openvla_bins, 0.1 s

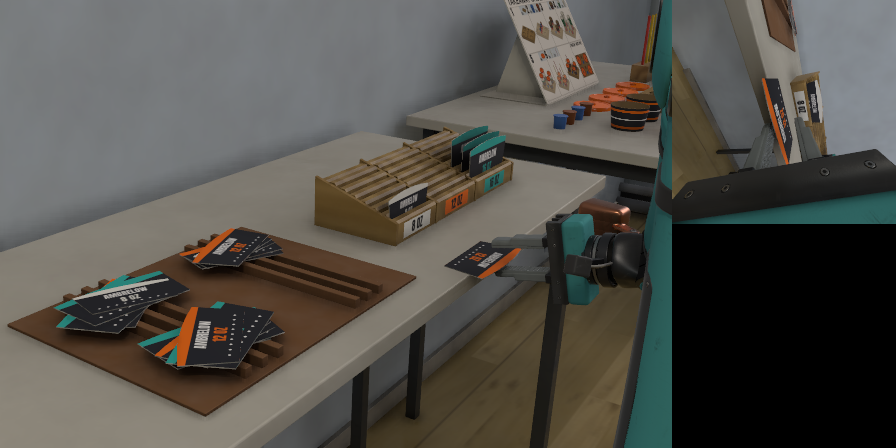R 230 45 1127, -81 -1 58, -15 -96 -23, 30. Camera 430, 2 -94 -34

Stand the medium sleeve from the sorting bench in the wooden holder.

128 128 128 129 127 128 70
